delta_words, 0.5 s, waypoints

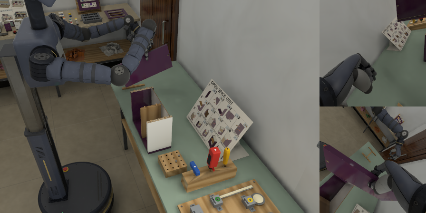R -71 793 1418, 19 98 -8, -45 16 88, 9, tips 15 35 124, 23 59 125, 6 59 125, -10 43 56, -22 42 51. L -72 920 1765, 18 96 -23, -94 24 26, 0, tips 21 -44 80, 17 -48 124, 6 -43 74, -10 -40 66, -23 -39 60. Base. Camera 2086, 0 63 78, 100 -1 0

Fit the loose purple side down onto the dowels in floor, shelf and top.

R left 4 up 37 near 34 tipnear 8 ccw 13 tipright 15 close 9t506545472i495472485m499475484r500500500l500500500 L up 1 near 1t500500500i500501500m500500500r500501501l500500500 B500500500
